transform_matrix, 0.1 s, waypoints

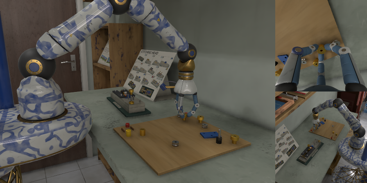R 590 -90 39, 0 0 -100, 86 51 0, 20, tips 0 -17 146, 16 10 146, -16 9 146. Base. Camera 39 -784 351, 42 87 -24, 90 -44 -1
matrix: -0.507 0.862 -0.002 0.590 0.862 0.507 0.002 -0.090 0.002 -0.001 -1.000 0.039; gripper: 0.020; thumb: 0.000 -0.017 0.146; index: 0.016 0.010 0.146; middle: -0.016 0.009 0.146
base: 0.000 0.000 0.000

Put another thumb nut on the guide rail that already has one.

matrix: -0.498 0.867 -0.009 0.589 0.867 0.498 0.001 -0.090 0.005 -0.007 -1.000 0.047; gripper: 0.005; thumb: 0.000 -0.003 0.140; index: -0.001 0.000 0.137; middle: 0.000 0.000 0.137
